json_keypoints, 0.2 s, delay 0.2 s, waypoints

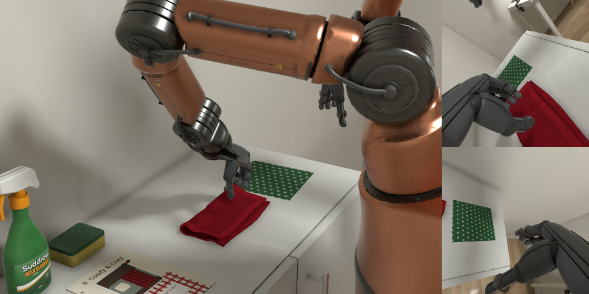R 455 67 199, 0 0 -100, 100 0 0, 81, tips 13 -10 103, 18 89 104, 3 90 105, -11 90 102. L 433 269 72, 4 -5 -100, -70 71 -7, 34, tips 13 -16 104, 18 -63 105, 4 -63 105, -10 -63 103. Camera -807 615 726, 89 -22 -40, -25 -97 0
{"right": {"points": [455.1, 67.1, 319.4, 404.8, 67.1, 199.4, 505.4, 66.9, 199.4], "thumb": [12.5, -10.3, 103.3], "index": [17.8, 89.0, 104.3], "middle": [3.3, 89.6, 105.3], "ring": [-10.6, 89.9, 102.2]}, "left": {"points": [427.2, 275.0, 191.3, 413.6, 288.5, 69.8, 451.4, 249.8, 73.4], "thumb": [12.8, -16.0, 104.4], "index": [17.8, -62.6, 105.3], "middle": [3.6, -63.1, 105.3], "ring": [-10.5, -62.6, 102.5]}}

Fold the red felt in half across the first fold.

{"right": {"points": [455.3, 67.3, 320.1, 404.9, 67.3, 200.1, 505.5, 67.2, 200.0]}, "left": {"points": [461.2, 239.1, 180.1, 444.0, 257.2, 59.6, 481.6, 217.9, 60.7], "thumb": [12.7, -16.1, 104.4], "index": [17.9, -62.4, 105.2], "middle": [3.3, -63.4, 105.6], "ring": [-10.4, -62.8, 102.6]}}
